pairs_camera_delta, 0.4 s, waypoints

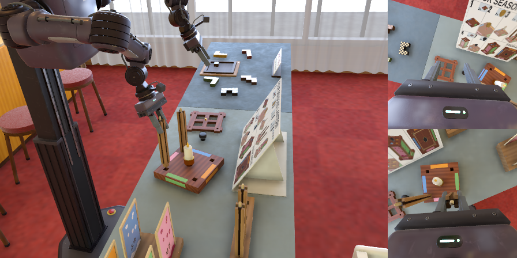R -111 -4 1269, 40 87 30, -53 48 -70, 23. L 55 -289 1490, 55 71 43, -3 54 -84, 58. Base. Camera 1694, -6 -84 -54

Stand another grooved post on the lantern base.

R: position x=+0 y=+4 z=+3 rotation rx=+0.1 ry=+0.0 rz=+0.0 grip=-23 | L: position x=+0 y=+0 z=+0 | base forward=+0 left=+0 turn_left=+0.0
